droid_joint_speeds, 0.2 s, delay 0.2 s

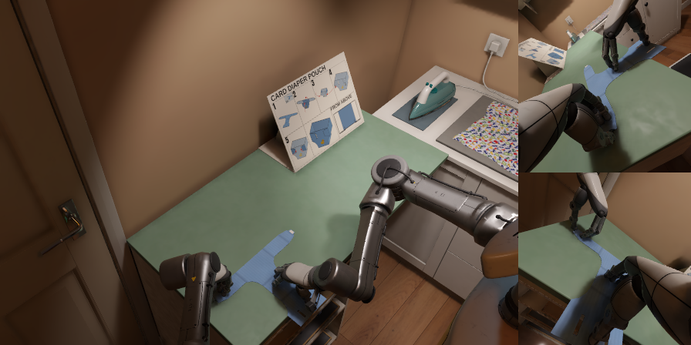R joints 75 26 -95 123 32 -94 118, 508 61 16, 2 1 -100, 100 1 2, 104, tips 9 -10 133, 25 112 135, 7 113 136, -11 113 131. L joints 59 54 -59 90 103 -64 -49, 659 212 18, 0 5 -100, -3 100 5, 22, tips 15 -31 135, 25 -68 135, 6 -68 135, -11 -69 131. Torso joints 679. Base. Camera 102 609 1190, 50 -50 -71, -71 -70 0

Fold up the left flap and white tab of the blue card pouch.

[0.00, 0.00, 0.00, 0.00, 0.00, 0.00, 0.00, 0.00, 0.000, 0.000, 0.000, 0.000, 0.000, 0.000, 0.000, 0.000, 0.000, 0.000, 0.000, 0.000, 0.00, -0.01, -0.01, 0.03, -0.02, 0.01, 0.04, 0.95, 0.002, -0.008, -0.004, -0.001, 0.002, -0.003, 0.000, 0.000, 0.000, 0.000, 0.000, 0.000, 0.000, 0.000, 0.000, 0.00]
